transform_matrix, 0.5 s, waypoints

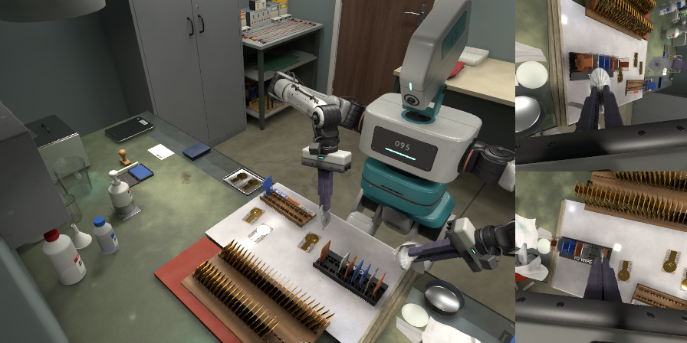R 471 -66 249, 19 20 -96, 9 -98 -19, 1. L 412 190 182, 15 -71 -69, 16 -67 72, 10. Base. Camera 1140 314 942, -57 -55 -60, -68 73 -3
right matrix: 0.977 0.092 0.193 0.471 0.051 -0.977 0.205 -0.066 0.208 -0.190 -0.959 0.249; gripper: 0.001
left matrix: 0.976 0.160 0.148 0.412 0.218 -0.674 -0.706 0.190 -0.013 0.722 -0.692 0.182; gripper: 0.010
base: 0.000 0.000 0.000

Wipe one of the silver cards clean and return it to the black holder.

right matrix: 0.976 0.124 0.180 0.472 0.071 -0.959 0.275 -0.092 0.207 -0.255 -0.945 0.268; gripper: 0.000
left matrix: 0.991 -0.037 0.127 0.487 0.109 -0.308 -0.945 0.115 0.073 0.951 -0.301 0.197; gripper: 0.000
